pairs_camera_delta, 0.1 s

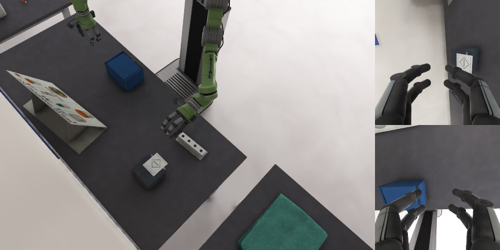R -491 -445 1455, -8 46 89, -71 -65 27, 60, tips 19 -39 147, 18 37 147, -18 31 147, -18 -34 147. L -87 30 1258, -70 71 -2, 26 29 92, 28, tips 18 22 146, 18 -22 147, -18 -22 147, -18 22 147. Base. Camera 1372, 9 -45 -89

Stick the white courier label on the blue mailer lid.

R: position x=+0 y=+0 z=+0 grip=-9 thumb thumb_x=+0 thumb_y=+5 thumb_z=+0 index index_x=+0 index_y=-5 index_z=+0 middle middle_x=+0 middle_y=-5 middle_z=+0 ring ring_x=+0 ring_y=+5 ring_z=+0 | L: position x=+22 y=+21 z=-4 rotation rx=+2.1 ry=-7.5 rz=-0.4 grip=-1 thumb thumb_x=+0 thumb_y=+0 thumb_z=+0 index index_x=+0 index_y=+0 index_z=+0 middle middle_x=+0 middle_y=+0 middle_z=+0 ring ring_x=+0 ring_y=+0 ring_z=+0 | base forward=+0 left=+0 turn_left=+0.0
